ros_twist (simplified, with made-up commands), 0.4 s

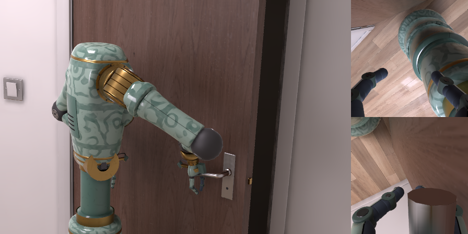R 308 -113 952, 27 2 -96, 87 43 25, 10, tips 0 -11 97, 0 10 98. L 98 134 915, 0 0 -100, 0 -100 0, 43, tips 0 27 97, 0 -27 97. Camera -564 -1632 1644, 44 86 -25, 89 -45 4

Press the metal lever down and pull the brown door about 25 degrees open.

right_twist: {linear: {x: -0.093, y: -0.013, z: 0.028}, angular: {x: 0.26, y: 0.11, z: -0.13}}
right_gripper: {position: 0.010}
right_thumb: {thumb_x: 0.000, thumb_y: 0.000, thumb_z: 0.000}
right_index: {index_x: 0.000, index_y: 0.000, index_z: 0.000}
left_twist: {linear: {x: 0.000, y: -0.001, z: 0.000}, angular: {x: 0.00, y: 0.00, z: 0.00}}
left_gripper: {position: 0.043}
left_thumb: {thumb_x: 0.000, thumb_y: 0.000, thumb_z: 0.000}
left_index: {index_x: 0.000, index_y: 0.000, index_z: 0.000}
